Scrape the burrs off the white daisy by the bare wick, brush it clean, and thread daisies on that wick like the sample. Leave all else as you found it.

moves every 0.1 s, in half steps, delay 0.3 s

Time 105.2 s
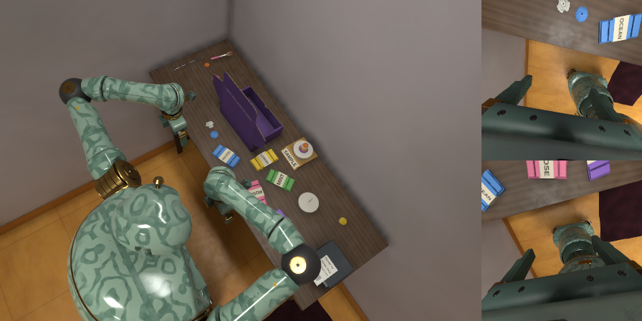C566 R503764325500600500553500415110e550696272 L462766394500600499554499416110e390719399

hold
R498496499e496492499
R499490498e489472495 Le500500500
R499484498e482458491 Le499496502
R498476499e480452491 L499500498e499494502
R498470499e480452491 L499502498e499494502
R498468499e480450491 Le500492500
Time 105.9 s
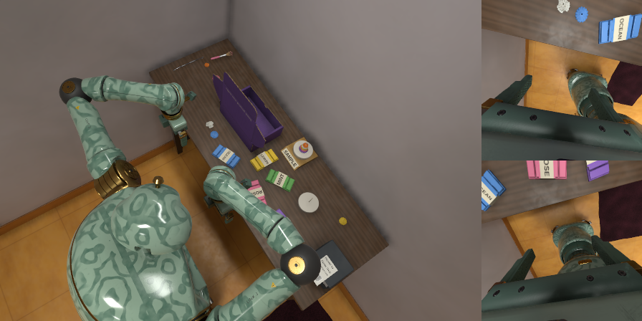C566 R503762325500600500553500415110e548691271 L463766394500600499554499416110e390719399

R500464500e480450491 Le500490500
R501462498501500498500e482450489 Le498488499
R501460498e482452489 L500500500e499486498
R500460500e484454492 Le499486498
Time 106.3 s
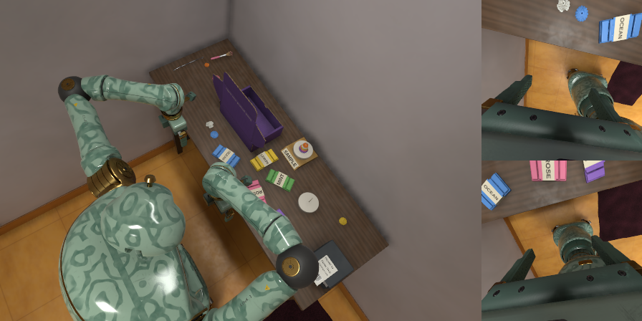C566 R503754325500600500553500415110e544680269 L462766394500600499554499416110e390717399

R498464499e486456492 L498498499e499488498
R498470499e487462495 Le499488498
R500474500e489468495 Le499490498
R502478501499500502500e493474494 Le501492498
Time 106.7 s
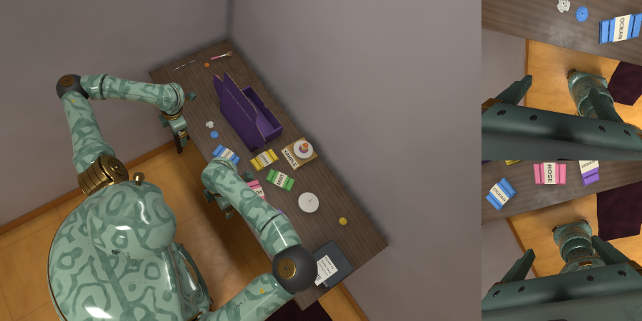C566 R503747325501600500553500415110e541672267 L462766394500600499554499416110e390715399

R500484500e495482497 L501496498
R501492498e496490499
Re498496499 L500498500
R500498500
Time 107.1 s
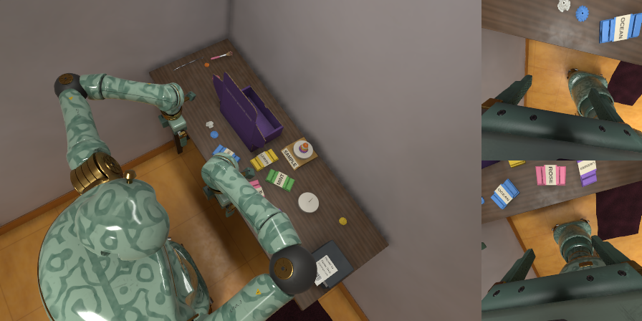C566 R503741325500600500553500415110e538664266 L462766394500600499554499416110e390712398

hold
hold
hold
B501501504
B503504514
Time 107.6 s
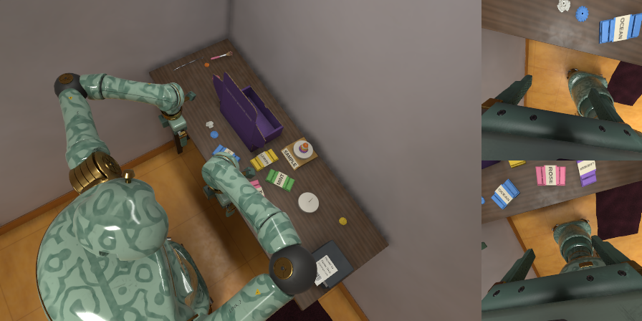C566 R503741325500600500553500415110e538663266 L462766394500600499554499416110e390712398

B506509527
B509513540
B512517552
B514520561
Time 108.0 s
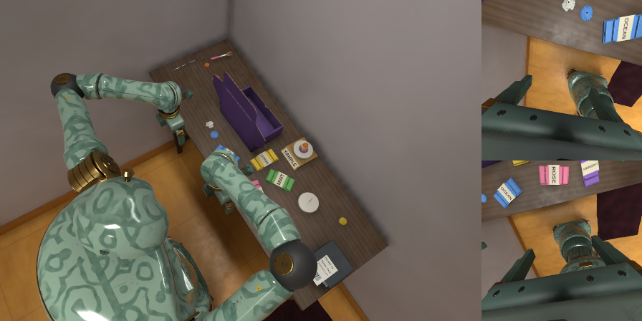C566 R502741328500600500555500417110e538663269 L459766395500600499556499417110e387712398

B515522567
B515523571
B516524572
B516523571
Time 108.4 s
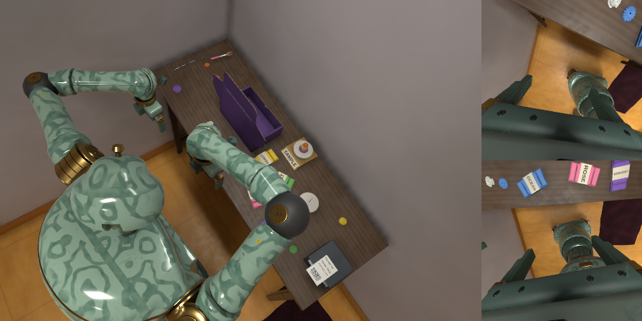C566 R488741350500600500571500429110e535663301 L433766409501600499571499430110e361712397

B515522567
B513520560
B511517551
B509513540
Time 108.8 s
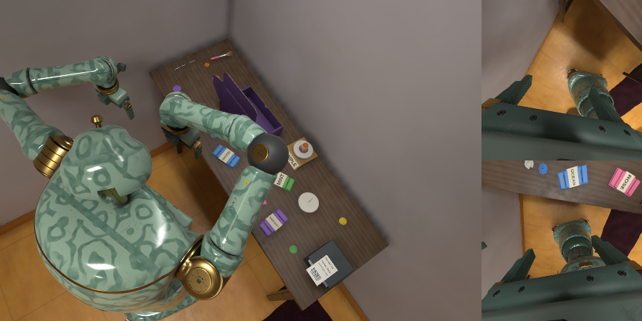C566 R468741372500600500584500446110e525663334 L402766417501600499585499447110e334712389

B506508528
B503504514
hold
hold
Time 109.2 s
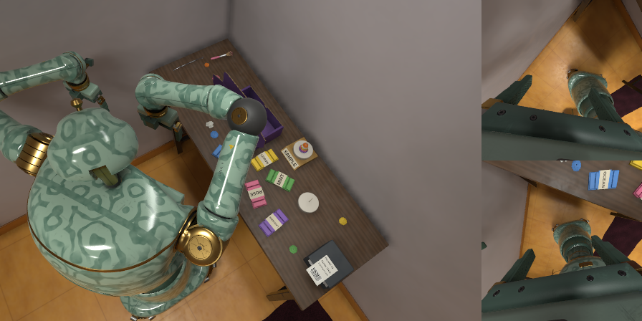C566 R454741382501600500590499457110e515663351 L383766418501600499591499458110e320712382

hold
hold
R502502501500498500492
R513512512500490500500
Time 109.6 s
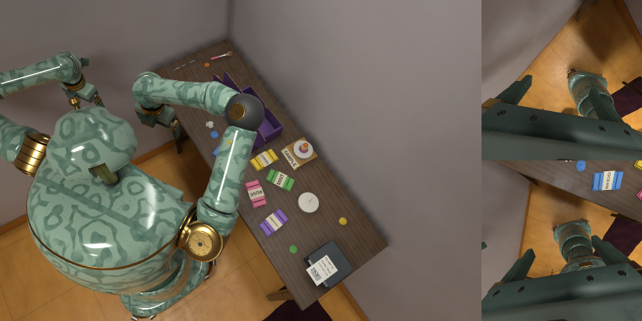C566 R454741382500600500591500458110e515663352 L382766418501600500591499459110e319712382

R526526526500482500487
R539540539500474500500
R547550548500468500486
R553556551502466501500
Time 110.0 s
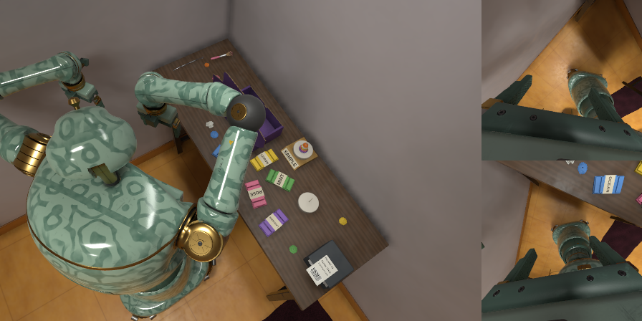C566 R457744385500600500594500465089e517667354 L382766418501600500591499459110e319712382

R555558552502466501487
R556560554500466500500
R556560554502464501487
R554562554502464501500
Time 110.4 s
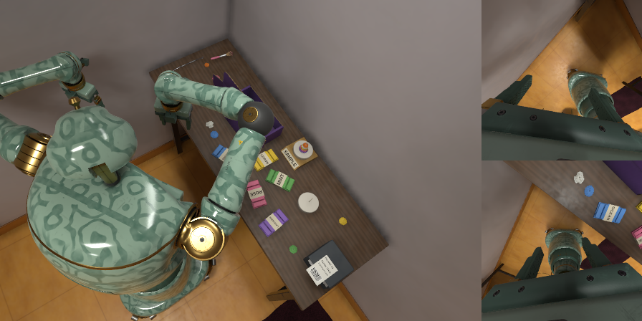C566 R467755395500600500599500486063e523677357 L382766418501600500591499459110e319712382

R554562554502466499500
R554564554502466499500
R552566553502466501500
R545566547502468501500
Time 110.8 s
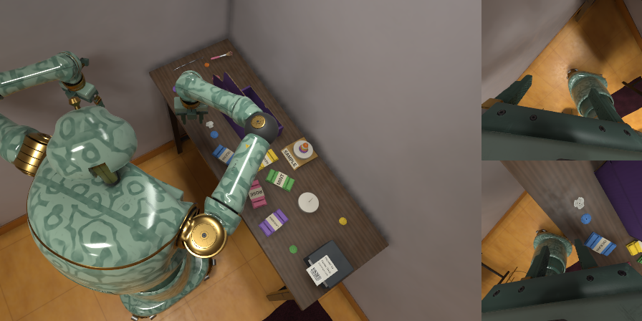C566 R479769407500600499599500514049e529693359 L382766418501600500591499459110e319712382

R537564539502472499500
R524552525502482499500
R511540513502492501500
R502520507502496501500
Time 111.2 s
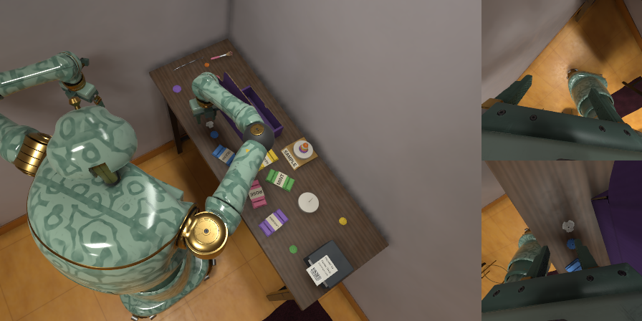C566 R490784417500600499592500538049e529708360 L382766418501600500591499459110e319712382

hold
R500498500
hold
R501500498500502500497
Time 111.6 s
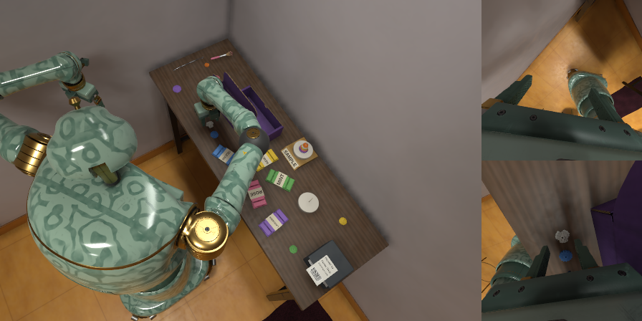C566 R493791420500600500590500545049e527716360 L382766418501600500591499459110e319712382

R501504498
R500508500
R502508501
R502510499500500500496
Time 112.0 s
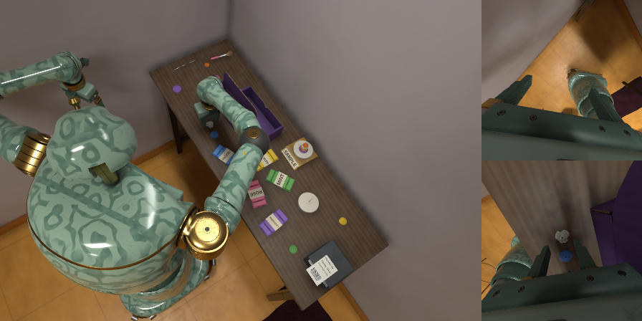C566 R493792420500600500590500544046e527716360 L382766418501600500591499459110e319712382

R502510499
R502510499
R501510498
R501510498
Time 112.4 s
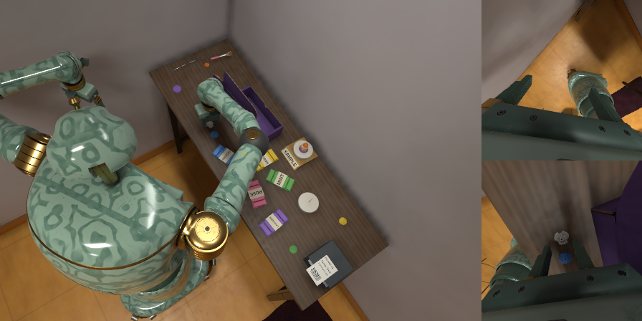C566 R493794420500600500590500544042e526717360 L382766418501600500591499459110e319712382

R502510501
R502510501500500500497
R501508498
R501508498
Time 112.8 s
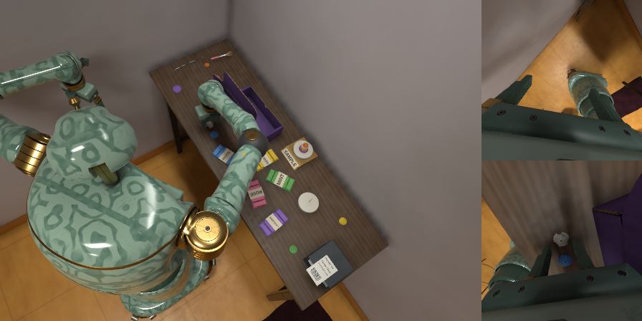C566 R493796420500600500590500544042e526718360 L382766418501600500591499459110e319712382

R501508498
R500506500
R500506500
R498508499
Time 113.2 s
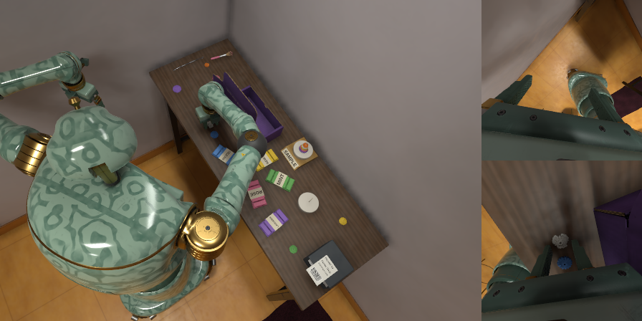C566 R493799420500600500590500544039e526720360 L382766418501600500591499459110e319712382

R498508499
R500498500
hold
hold
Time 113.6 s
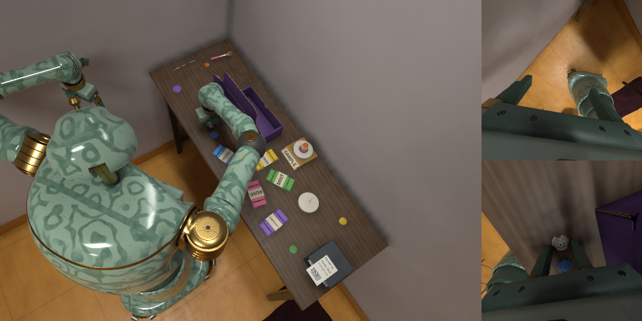C566 R493800420500600500590500544039e525721360 L382766418501600500591499459110e319712382

R499500498
hold
hold
hold
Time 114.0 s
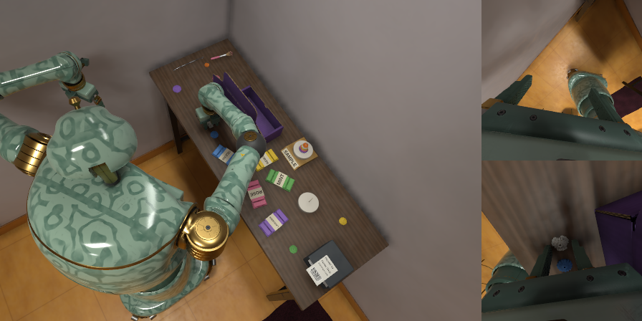C566 R494800420500600500590500544039e525721360 L382766418501600500591499459110e319712382

hold
R501498498
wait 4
R500500500502500501492
R499500502502500501480
hold
hold
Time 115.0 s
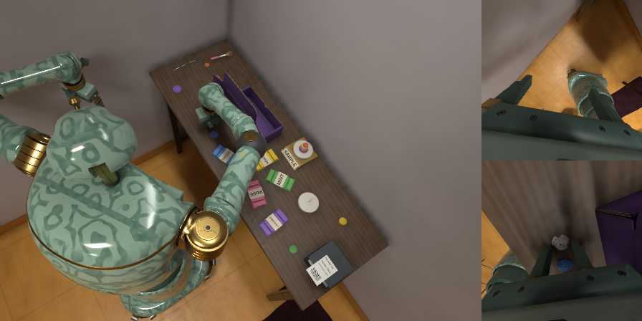C566 R493800420500600500590500544034e526721360 L382766418501600500591499459110e319712382

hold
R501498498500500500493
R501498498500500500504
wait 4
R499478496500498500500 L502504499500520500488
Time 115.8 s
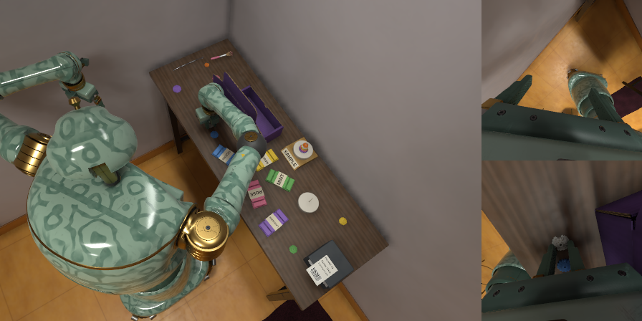C566 R493800420500600500590500544023e526721360 L382766418501600500591499459110e319712382

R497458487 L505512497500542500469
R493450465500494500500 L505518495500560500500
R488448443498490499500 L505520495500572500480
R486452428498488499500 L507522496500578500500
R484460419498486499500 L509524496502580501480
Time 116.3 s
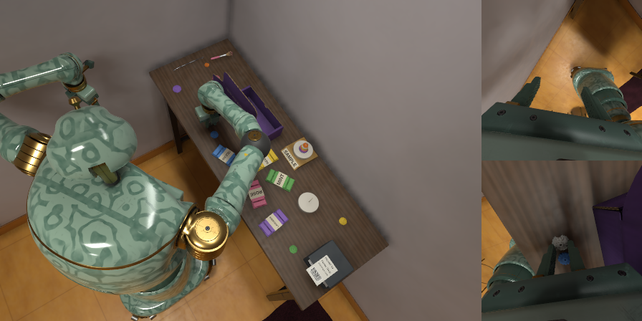C566 R493794418500600501589500545024e528718359 L383768418501600499580499440079e319713382

R483466415498486499500 L507524496502580501500
R484468413498488499500 L508524494499580502491
R483472415498488499500 L508526494499580502500e508536500
R484474419498488499500 L509526496500578500500e509536498
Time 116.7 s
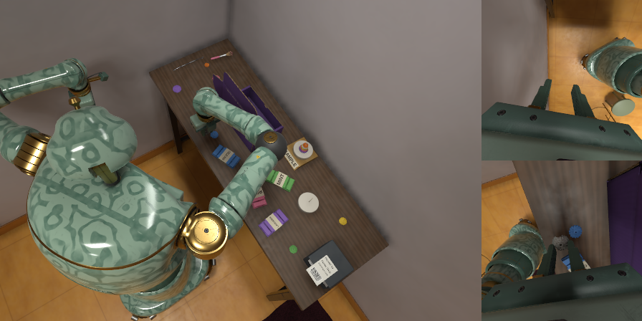C566 R489783400500600501584499555023e540708353 L385774417501600500525500403039e320719382

R485478430498488499500 L507520498500570500500e507530498
R488482443498490499500 L505516495500562500500
R491488456498492499500 L505512497500548500500
R494490467500494500500 L502508499500532500500
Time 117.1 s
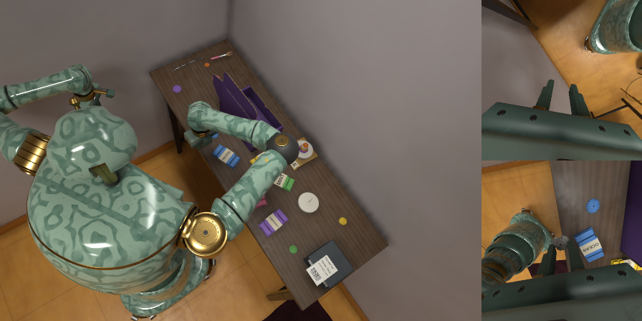C566 R485777382500600501578499562023e546702349 L387780416500600500467500406030e322726382

R496494482 L501504498500516500500
hold
hold
hold
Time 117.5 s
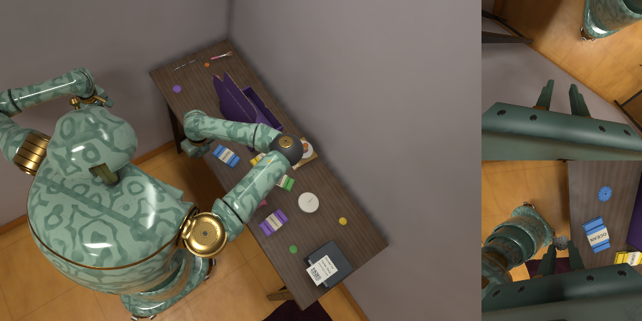C566 R484775375500600501576499565023e547700347 L387782416500600500443500418030e323729382

hold
hold
hold
L501498498
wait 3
B501500497
B503500487
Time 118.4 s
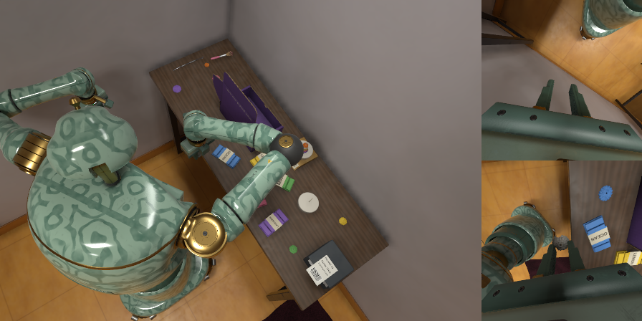C566 R484775375500600501576499565023e547700348 L387782415500600500443500418030e323729382

B506501474
B509502461
B511502450
B513501440
B515501433
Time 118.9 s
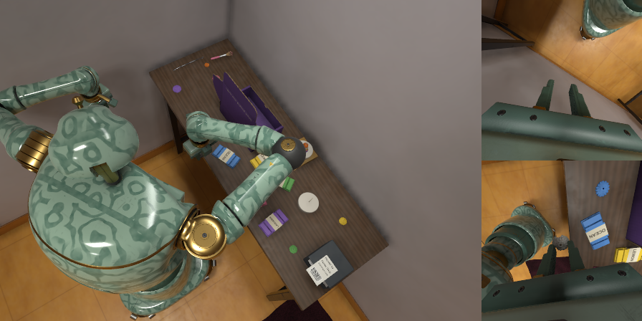C566 R487775374501600501578499562023e549700344 L393781418500600500440500420030e327729388

B516502429
B516502428
B516502429
B515502432
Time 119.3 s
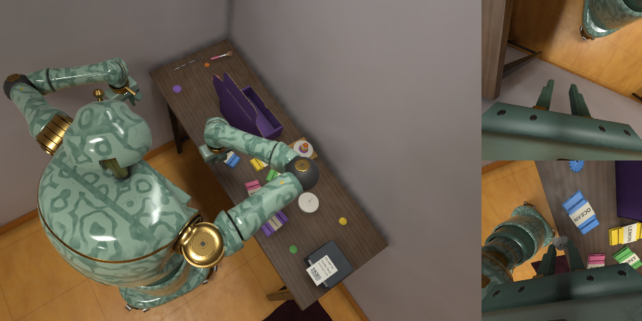C566 R505775368500600501589499545023e560700322 L421781430500600500425500434030e353729417

B513502438
B512501448
B510501459
B506501471
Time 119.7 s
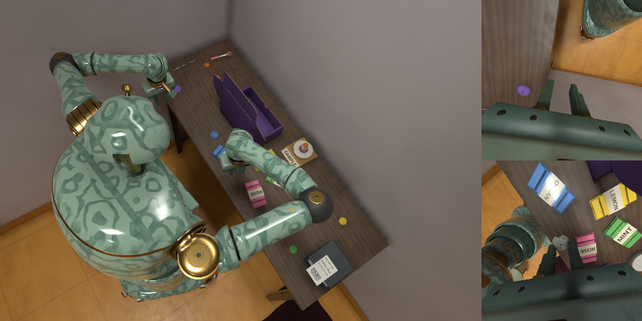C566 R519775358501600501596499527023e564700306 L448782436500600499414500450030e375729433

B503501485
hold
hold
hold
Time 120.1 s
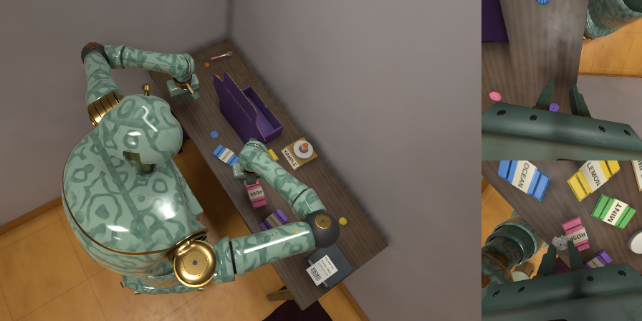C566 R528776350500600500599499513023e565700292 L469782436500600499407500462030e396729444

hold
L503482519500514500500
L505468545500530500500
L509476575501546502500
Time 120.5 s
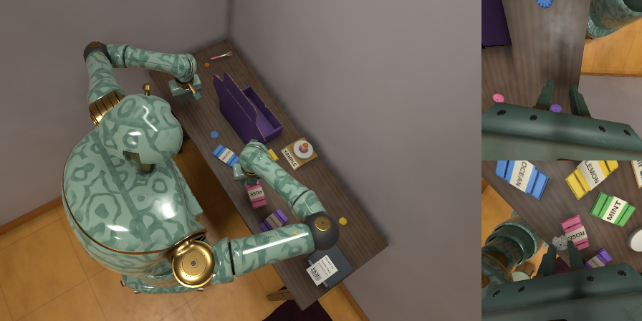C566 R528775350501600500599499513023e565700292 L469782436500600500407500462030e396729444

L513492601501562502497
L516506612501568502500
L515514616504566501500e545552495
L513518615504566501500e558556492
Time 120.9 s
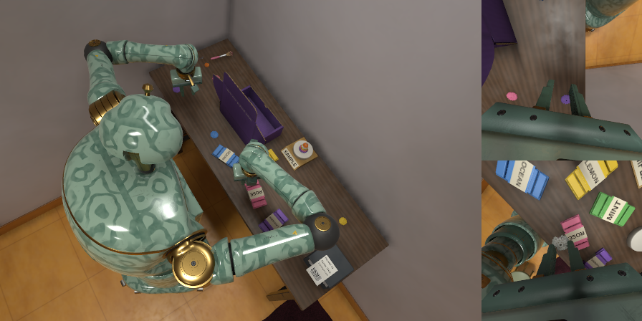C566 R528775350501600501599499513023e565700292 L470777449499600500401499489029e399730445

L514522613503566503500
L514526611503566503500
L513530609503564503500
L510536594503560505500
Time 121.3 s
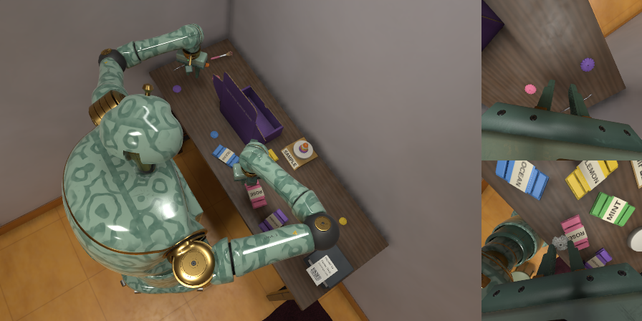C566 R528775350501600501599499513023e565700292 L474780474499600501408498540027e412740444

L509540575503552503500
L508538550504534501500
L503534528504518501500
L501520513
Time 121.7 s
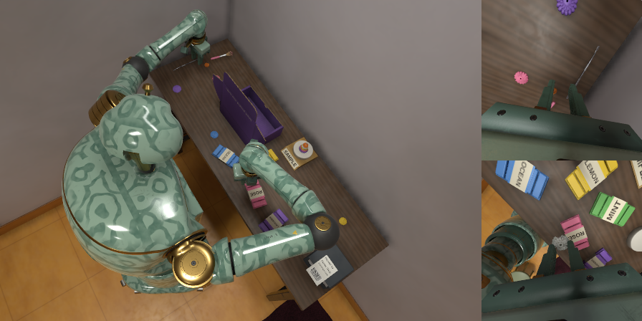C566 R528775350501600500599499513023e565700292 L477788496497600502436497577027e430743443

L501506504
hold
L500498500502500501500
L498500499502500501496
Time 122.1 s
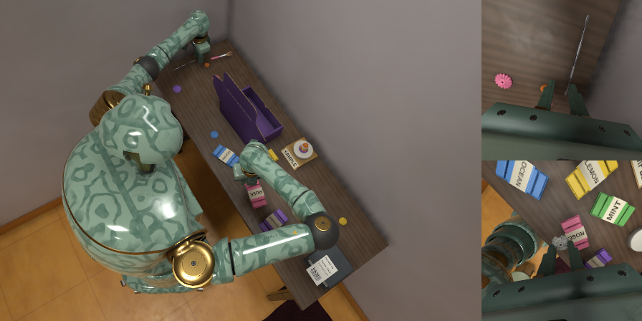C566 R528775350501600500599499513023e565700292 L478793502497600503446496584027e434742443

L498502501
L498504506500500500496
L498506508
L496506507
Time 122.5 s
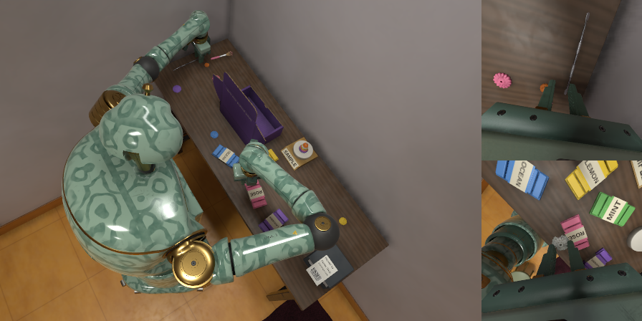C566 R528775350501600500599499513023e565700292 L478794502497600505446495584023e434743443

L496506507500500500497
L498506508
L498506508500500500496
L498506508
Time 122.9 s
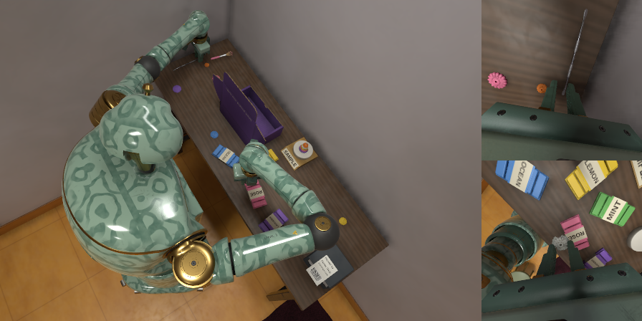C566 R528775350501600500599499513023e565700292 L477795504497600504446495584019e435742444

L497508505
L497508503
L499508502
L500508500
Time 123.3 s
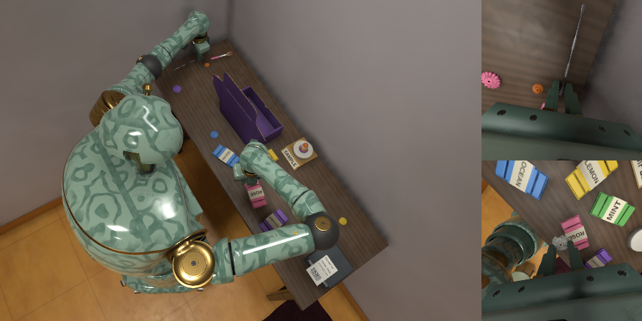C566 R528775350501600500599499513023e565700292 L477797506497600504446495584012e437741444

L501506498
L500498500
hold
hold
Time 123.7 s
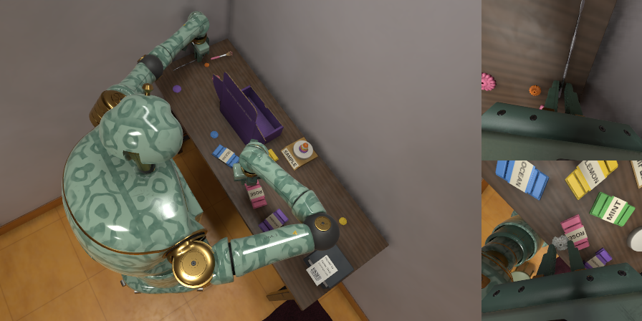C566 R528775350501600500599499513023e565700292 L477799506497600504446495584012e438741444

hold
hold
hold
L499500498500500500487
hold
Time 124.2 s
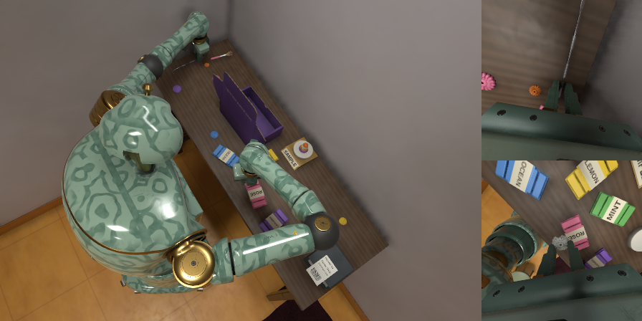C566 R528775350501600500599499513023e565700292 L477799506497600504446495584012e438741444

hold
hold
hold
hold
R498498501503498503500 L496476482
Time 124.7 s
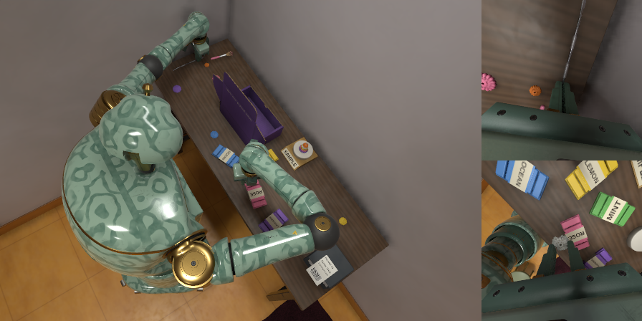C566 R528775350501600500599499513023e565700292 L477799506497600504446495584003e437741444

R495496503509496506500 L489452462
R493496502512496509500 L480440435498504499500
R493496502514496510500 L478436411494512498500
R493494504517494513500 L477440399488526499500e411488501
R492492506519494515500 L477444391482538497500
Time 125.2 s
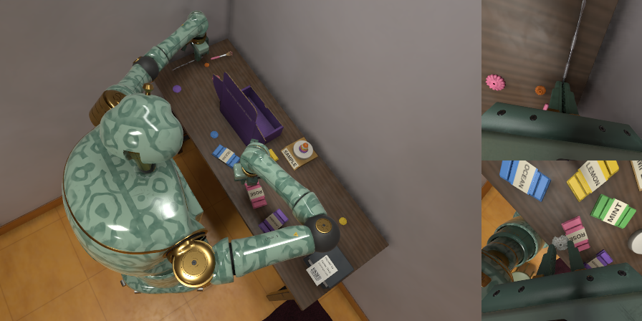C566 R527775351498600503599501515023e566701290 L476794502497600505446494584003e431743443

R490492508523492514500 L481448385477546494500
R490492508525492515500 L485452382475554491500
R490490508525492517500 L493458378474558489500
R490490508525492517500 L498464375473562487500e466484495
